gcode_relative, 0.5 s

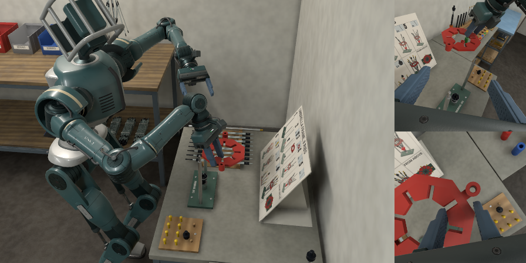R 565 -150 299, 37 -9 -92, -21 -98 1, 41. L 423 120 370, 52 -75 -41, -82 -57 0, 90. Base. Camera 828 -1162 1149, -25 78 -58, 95 30 -2

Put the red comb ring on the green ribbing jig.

T1 G91 G1 X-84.4 Y74.5 Z-6.4 A0.0 B0.0 C0.0 S1.3
